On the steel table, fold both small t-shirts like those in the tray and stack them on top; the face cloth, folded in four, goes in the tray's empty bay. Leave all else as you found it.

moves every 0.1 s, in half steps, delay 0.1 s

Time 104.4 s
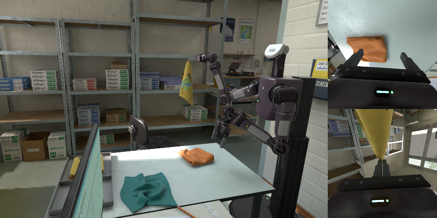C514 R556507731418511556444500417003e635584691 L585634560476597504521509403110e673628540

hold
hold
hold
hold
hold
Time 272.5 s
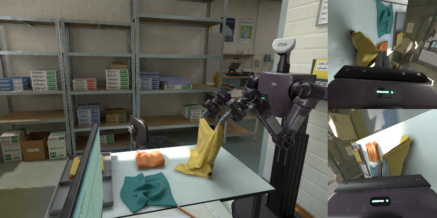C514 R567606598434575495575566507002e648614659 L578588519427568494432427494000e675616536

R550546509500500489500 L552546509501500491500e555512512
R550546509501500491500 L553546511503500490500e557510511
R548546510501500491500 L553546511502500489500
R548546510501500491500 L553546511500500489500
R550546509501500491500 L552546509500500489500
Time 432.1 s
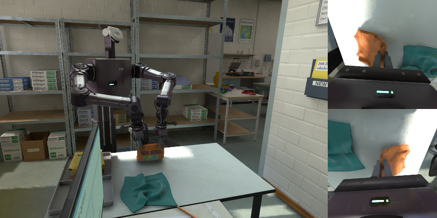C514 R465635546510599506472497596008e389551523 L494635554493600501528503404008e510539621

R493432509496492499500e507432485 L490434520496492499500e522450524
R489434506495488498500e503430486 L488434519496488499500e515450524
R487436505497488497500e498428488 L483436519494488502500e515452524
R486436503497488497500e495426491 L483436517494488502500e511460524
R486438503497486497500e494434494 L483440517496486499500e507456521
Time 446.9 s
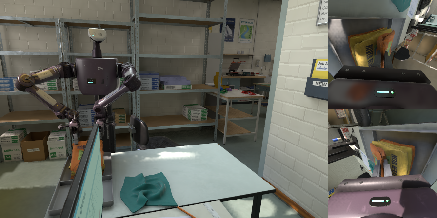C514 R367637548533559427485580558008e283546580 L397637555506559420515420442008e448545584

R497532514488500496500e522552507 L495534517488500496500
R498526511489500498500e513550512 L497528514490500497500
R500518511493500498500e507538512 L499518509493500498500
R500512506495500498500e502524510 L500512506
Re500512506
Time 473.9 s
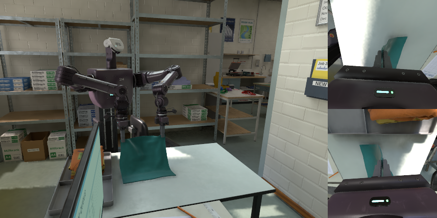C514 R441621536503599490466510593005e374527520 L498621558504599490535490407005e518528630

R492444543500494500500e503444520 L492444554500494500500
R490448542500494500500e500458517 L492446550e502464542
R488452538e497464516 L491452546502498499500e495458538
R487456535503498501500e497458520 L488458543503498501500e495468534
R486462533503500501500e494464519 L486462537e494472530
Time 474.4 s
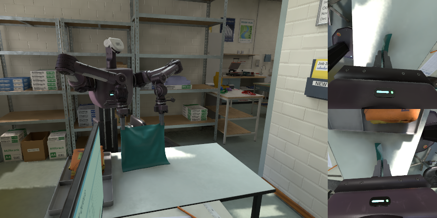C514 R439607547504599490462511592005e373513525 L497607572504599490538490408005e520519644

R486468531 L487466530e490468525
R486474526 L488472526
R489478521 L486478520
R489484517503500501500 L488484515
R491486512e495484510 L491488512502500499500
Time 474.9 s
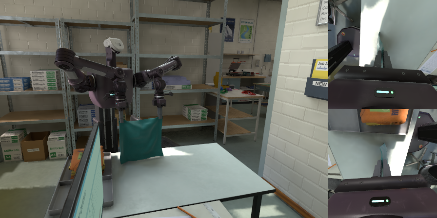C514 R435599555503600492462509592005e371506529 L493599580503600491538490408005e519512652

R493492509e497478514 L495492508
R495494508e500484511 L496494506
hold
hold
L498498501
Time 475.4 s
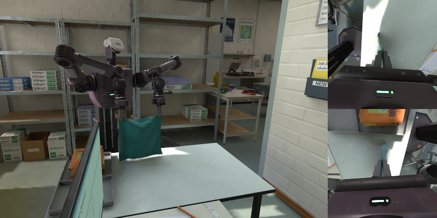C514 R435598556503600492462509592005e370502531 L493598581504600492538491408005e519512653

hold
hold
hold
L496498501
R496500501 L496498499
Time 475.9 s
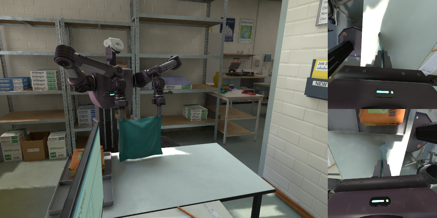C514 R435598556503600492462509592005e370502531 L493598581504600492538491408005e519512653

hold
hold
hold
hold
R498498501
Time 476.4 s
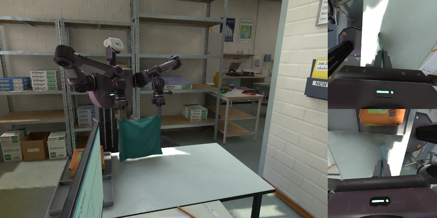C514 R435598556503600492462509592005e370502531 L492598581504600492538491408005e519511652

hold
hold
hold
hold
hold
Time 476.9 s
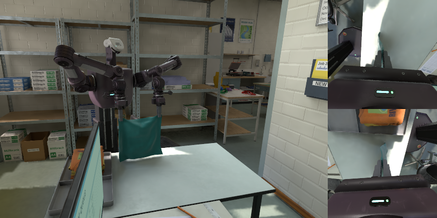C514 R435598556503600492462509592005e370502531 L492598581504600492538491408005e519511652

hold
hold
hold
hold
hold
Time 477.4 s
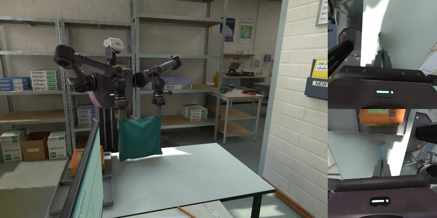C514 R435598556503600492462509592005e370502531 L492598581504600492538491408005e519511652

hold
hold
hold
hold
hold
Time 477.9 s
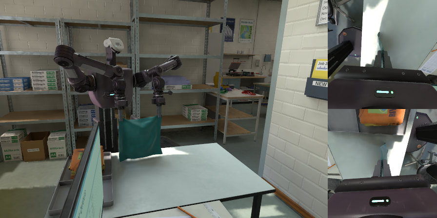C514 R435598556503600492462509592005e370502531 L492598581504600492538491408005e519511652

hold
hold
hold
hold
hold
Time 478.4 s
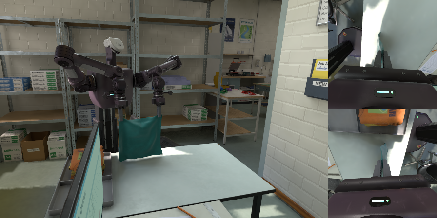C514 R435598556503600492462509592005e370502531 L492598581504600492538491408005e519511652

R502502482 L507502483
R507506461 L514506463
R516518443 L523518447
R522530432 L530530436500500500500
R523544430e517522489 L533544433e490516438
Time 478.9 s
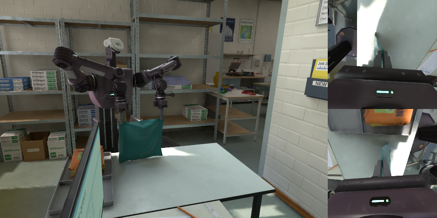C514 R437601547503600492462508592005e369505529 L497601571503600492538492408005e518512646

R524554432e524524489 L532554435e489522436
R526562435 L529562439e489532436
R525568440 L526568442e487538435
R523568445 L523570445
R521566452e531550485 L520566450
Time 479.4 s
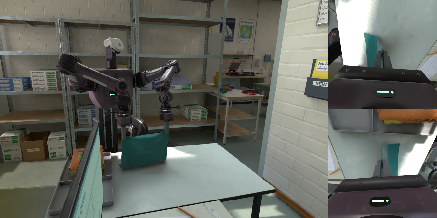C514 R445620526503600492462508592005e377515525 L505620551503600493538492408005e514522625

R517560460e524556483 L518558462
R513550470e521546488 L513548470
R508534482 L508534480
R504520492 L504522492
R501508497 L501510497
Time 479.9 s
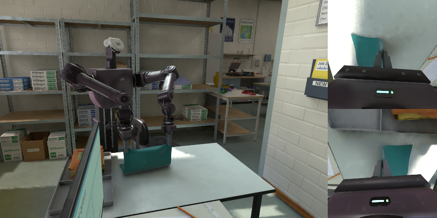C514 R448632518503600492462509592005e382525522 L509632543503600492538492408005e511530617

hold
hold
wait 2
R498498505 L498498505
R497500510497498499500 L497500510497500499500
R495502515495498498500 L495502515495500498500
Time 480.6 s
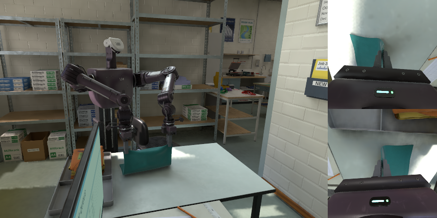C514 R448633519504600491461509592005e381525522 L509633544504600491538491408005e511530618

R492504518495500498500 L490504520495500498500
R488508526493500498500 L489508527493500498500
R486514531490500497500 L488514532490498497500
R486518533490500495500e501518496 L487518535490498495500
R485520535487500494500e497528492 L485520535487500494500
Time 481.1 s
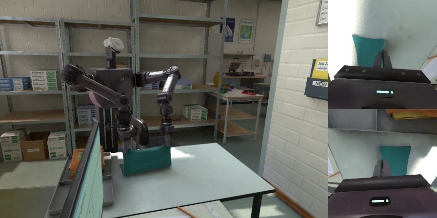C514 R445636525506598484462517591005e381527521 L506636551507598484539483409005e517531626

R485524535487498494500e507528495 L485524535487500494500
R486528533487498494500 L485528535487500494500e521530535
R486530533487500494500 L486532533487500494500e521540535
R487532530485500495500 L489534529485500495500e516528532
R489536527485500495500 L489534527485500495500e511522526
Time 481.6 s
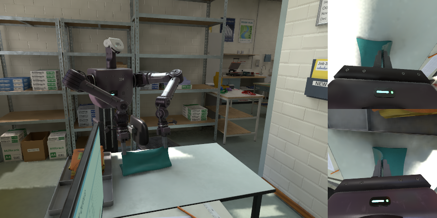C514 R442644534512595472462531587005e385533521 L503645560512595472538469413005e522537636

R488536526487500494500 L488534526487500494500e511534526
R487536524487500494500e520546503 L487536524487500494500e512546532
R489538521487500494500e515560501 L489538521487500494500e508546529
R490540519487500494500e518556504 L490540519487500494500e507544525
R491540516489500493500e517554507 L491540516487500494500e501544527
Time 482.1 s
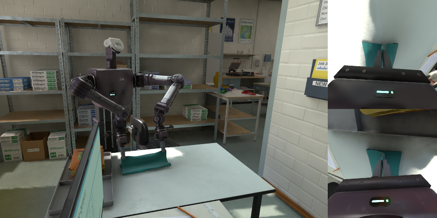C514 R440654540516591461464542583005e390543522 L500654566516591462536458416005e525546642

R492536513490500495500e506552506 L493534515490500495500e503540520
R493528511492500496500e506542506 L495526510492500496500e500532517
R496520506495500498500 L496520506495502498500e498528513
R497514503495500498500 L497514503e500520511
R497508503 L496508501497500499500e498516505
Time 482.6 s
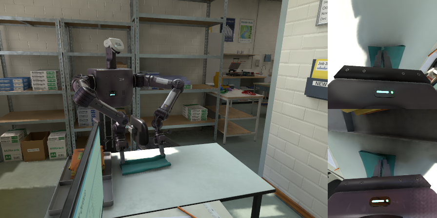C514 R439663543519587454466550580005e394555524 L499663568519587455534451420005e526556649

R496504501 L498504501e498510501
R498502501 L498502501e499504498
Le501498496
hold
hold
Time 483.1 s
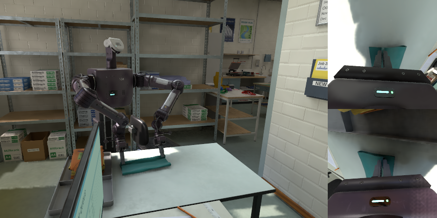C514 R439664543519587454466550580005e395556524 L499663568519587454534450420005e526557649

R500492500 L498494501
R499486498503500501500 L499486498503500501500
R500478494505500502500 L502476493505500502500
R503468490507500502500 L503468490507500502500
R503462486508500504500 L502462489508500504500
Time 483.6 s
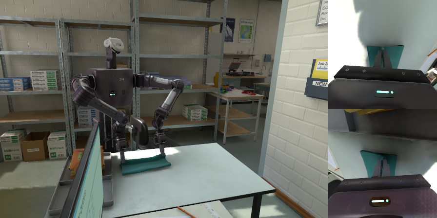C514 R439660542518588456465547581005e393553523 L500660567518588457534453419005e526556649

R507462483508502505500 L503460486508500504500
R508462480510502505500 L505462483510500505500
R509462478512500504505 L507464483512500504500
R508466474512500504500 L508464480512500504500
R509468471512500504500 L508466480513500506500e494474466
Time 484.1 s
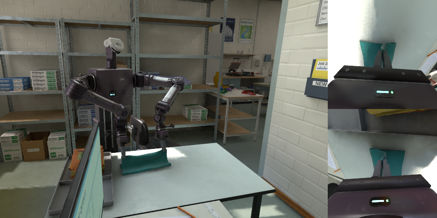C514 R442649535514593466464537586005e383544519 L502649562514593466536463414005e525549644

R513470470512500504500e482474496 L508468480512500504500
R513472470510500505500 L508472480510500505500
R507480478508500504500 L505480485508500504500
R503488486505500502500 L502488493505500502500
L499494498
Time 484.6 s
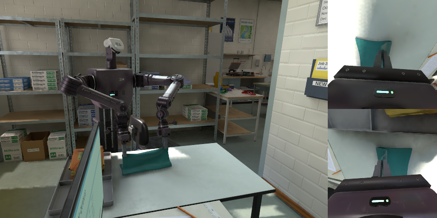C514 R444643528511596475463528589004e379539519 L504643558510596474537472411005e524545638

hold
hold
hold
R497504503 L499504503499500498500
R496508506497500499500 L498510505497500499500
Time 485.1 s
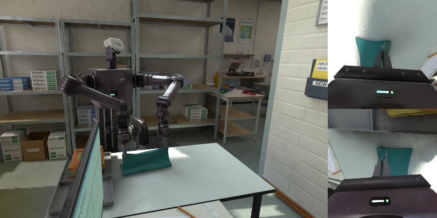C514 R444643528511596475463527589004e379539519 L504643557510596474537472411005e524545637

R495516510495500498500 L495516508495500498500
R493524515492500496500 L494522513494500496500
R490530519490500497500 L493528515492500496500
R490532520490500495500 L493532515490500495500
R489532523490500495500 L493534517490500495500
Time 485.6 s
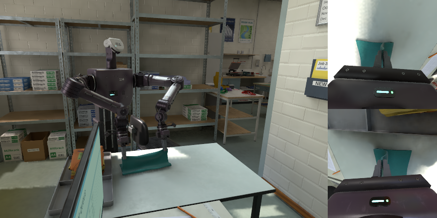C514 R443650532513594467464535586004e382544519 L502650560514594468536465414005e525549641

R490530525490500495500 L492532518490500495500
R487530524490500495500 L490530519488500496500
R488530526490500495500e530524513 L490528520488500496500
R488528526490500495500 L492526518490500495500
R489526523490500495500 L493526515490500495500
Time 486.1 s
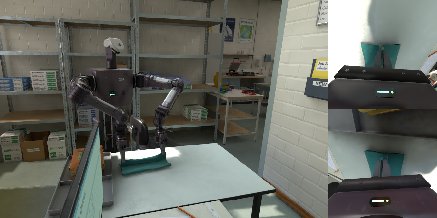C514 R440658538517590460465544583005e388549521 L501658565517590460535456417005e525554646

R490522519492500496500 L492524513492502496500
R493518515493500498500 L493518511495502498500
R493512511495500498500 L495512508495500498500
R494506506 L496506506
hold
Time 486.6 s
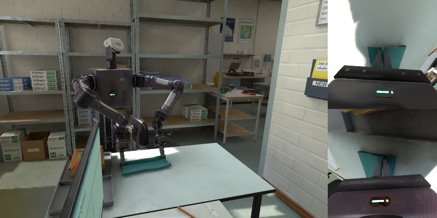C514 R439663542519587454466550580005e393556524 L500664568519587454533451420005e526558650

hold
R498500501
hold
hold
hold
R498500501500500500523 L498500501500500500523
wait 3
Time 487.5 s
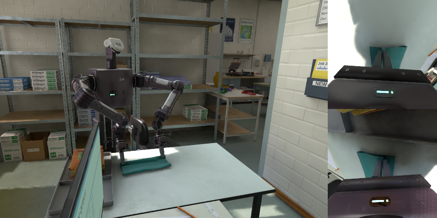C514 R438664542519587454466550580010e393556524 L500664568519587454534451420009e526558650

hold
hold
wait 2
R498498501 L496498501
R497496503 L497496503
R496494506 L496492506
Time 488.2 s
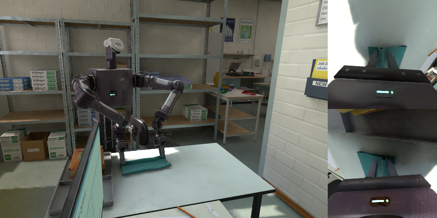C514 R438664542519587454466550580027e393556524 L499664568519587454534451420028e526558650

R496492508 L496490508
R493484515 L493484515e503488508
R486474526 L486476526e505486519
R487466528503500501500 L485466529e504482522
R490460520505500502500 L490460520505500502500
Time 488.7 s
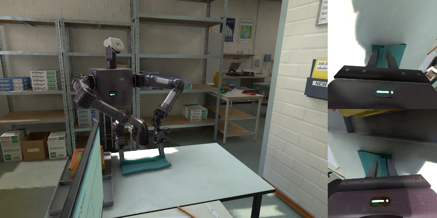C514 R436658547519587455466549580028e395555524 L497658573519587454533450420028e527554654

R493458511510500505500 L495458508513500506500
R497456503515500507500 L496456501515500507500
R500460500513500506500 L497460499515500505500
R499472503510500503500 L498470501511500502500
R499484503505500502500 L499482503507498502500
